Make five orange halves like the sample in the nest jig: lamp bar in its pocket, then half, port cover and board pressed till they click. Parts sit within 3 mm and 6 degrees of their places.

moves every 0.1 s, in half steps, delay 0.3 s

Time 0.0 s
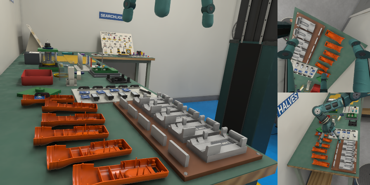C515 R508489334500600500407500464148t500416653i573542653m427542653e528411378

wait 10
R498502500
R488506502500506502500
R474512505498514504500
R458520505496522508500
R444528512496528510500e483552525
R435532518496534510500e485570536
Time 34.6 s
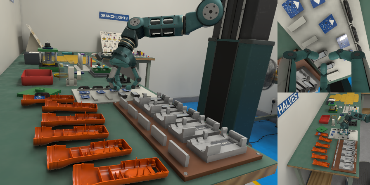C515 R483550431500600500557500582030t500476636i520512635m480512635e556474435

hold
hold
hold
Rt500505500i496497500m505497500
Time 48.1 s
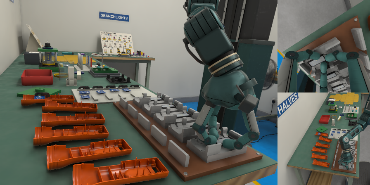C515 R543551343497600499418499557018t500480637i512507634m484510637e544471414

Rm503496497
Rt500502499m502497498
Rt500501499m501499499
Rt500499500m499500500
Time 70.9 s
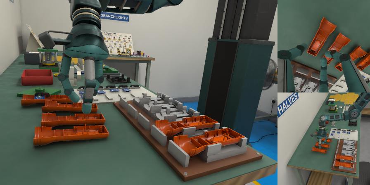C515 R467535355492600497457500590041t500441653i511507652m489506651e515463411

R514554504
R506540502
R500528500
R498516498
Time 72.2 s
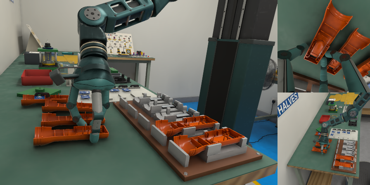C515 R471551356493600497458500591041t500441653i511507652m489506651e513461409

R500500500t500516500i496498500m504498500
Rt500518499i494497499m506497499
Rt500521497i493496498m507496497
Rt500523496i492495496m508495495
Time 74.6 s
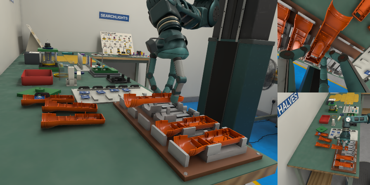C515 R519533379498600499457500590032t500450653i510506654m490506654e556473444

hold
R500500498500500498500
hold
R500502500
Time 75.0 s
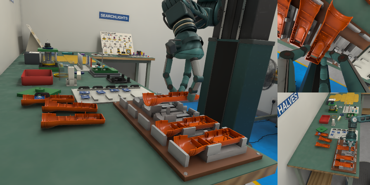C515 R529533384499600500457500590032t500450653i510506654m490506654e561472452

R500512500502500496500
R500520500504500492500
R500526500504500494500
R500528500
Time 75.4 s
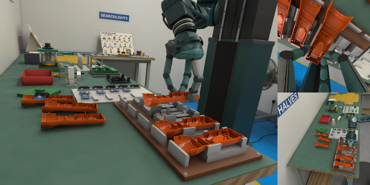C515 R529533383500600500457500590032t500450653i510506654m490506654e561472452

R500524498
R500522498498500502500
R500524500496500504500
R502526502496500506500
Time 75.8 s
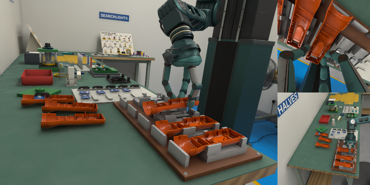C515 R529539383504600502457500590032t500450653i510506654m490506654e560472450

R502518502
R502512500
Rt500506498
Rt500510497m506496497
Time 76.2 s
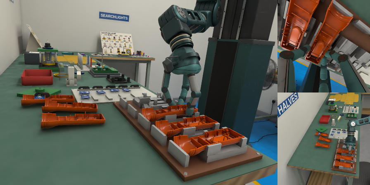C515 R529544383501600500457500590032t500450653i510506654m490506654e560472450

Rt500513496i493496496m504498498
Rt500518496i496497497
Rt500502499i499500499m498501498
Rt500495500m496502499
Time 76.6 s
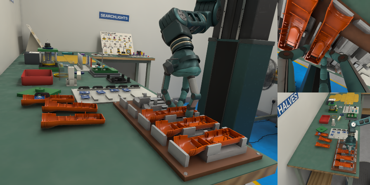C515 R529545384501600500457500590032t500449653i509505653m491505653e560472450

R502502500500500500500t500488500i498499499m496503500
Rt500487500i497498499
Rt500492500i496498499m497502500
Rt500501501m497502500
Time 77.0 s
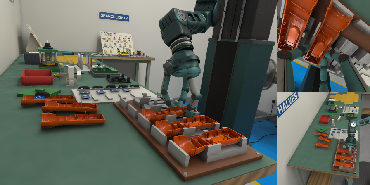C515 R529545384500600500456500590035t500446652i510506652m489506652e560472450

Rt500505501i496498500
Ri496498499m497502500
Rm497502500
Ri496498497
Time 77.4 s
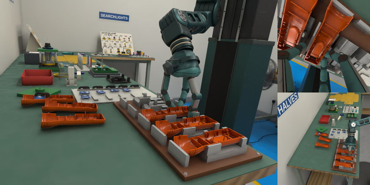C515 R529545384500600500457500590042t500438652i509505653m487507651e560472450

Ri497498497m497502500
Ri499499497m497502499
hold
Rm497502499
R502498500i498499499
R500492500i497498500m497502500
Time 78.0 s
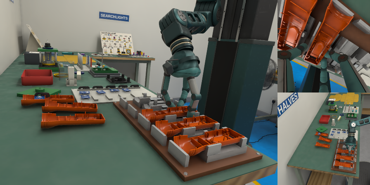C515 R529545384500600500457500590042t500441653i509505652m484509651e560472450

R500474500i497498501m497502500
R496458500i496497500m498501499
R470450495500500502500i497498501
R438452490500500502500i501500500
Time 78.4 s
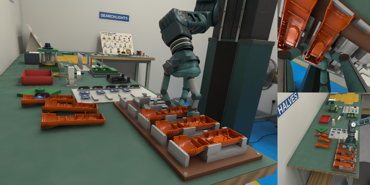C515 R529545384500600500456500590044t500441653i509505652m481511650e560472451

R401470483498500502500i502501500
R379490480498500504500i503502500
R367500478i502501500
R367500480500500504500
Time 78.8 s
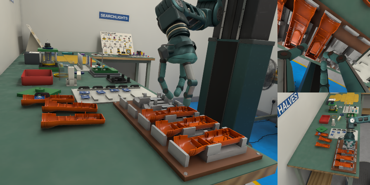C515 R522535383499600500456500590043t500441653i506503653m479512649e559473447

R369500480498500506500
R373500480498500506500
R377498480498500506500
R387498482
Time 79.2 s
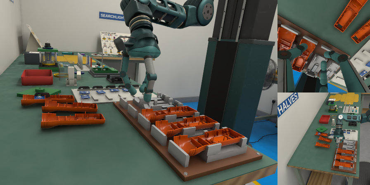C515 R495534379497600498457500590045t500441653i508505653m479512649e544474433

R420504487498500504500
R454506493
R482504499
hold
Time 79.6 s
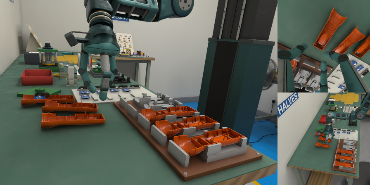C515 R469534375494600497456500590045t500441653i509505652m479512649e523469423

hold
hold
R508530502500504500500
R516558505500506500500
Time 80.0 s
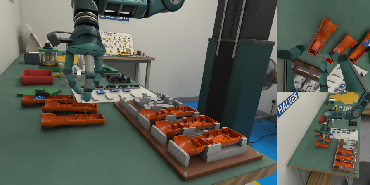C515 R462535374493600496456500590045t500441653i509505653m479512649e517466421

R518564507
R512554504500502500500
R506542502500502500500
R502528500
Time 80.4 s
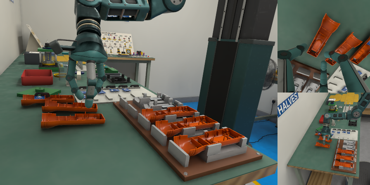C515 R464541374493600497459500591045t500441653i509505653m479512649e518467421

R500516498
R502508496
R502504498
hold
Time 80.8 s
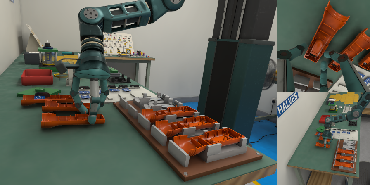C515 R466550375493600497460500592045t500441653i509505653m479512649e517466420

hold
Rt500513500m506497501
hold
Rm506497501
